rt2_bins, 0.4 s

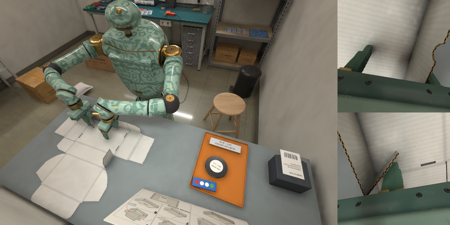R 533 -108 827, 7 22 -97, 100 -2 6, 0. L 529 33 817, -3 -18 -98, -100 1 3, 86. Base. Camera 886 516 1534, -61 -24 -75, -34 94 -3

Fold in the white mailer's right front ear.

0 113 148 128 120 140 130 255 128 128 128 128 128 128 52 128 128 128
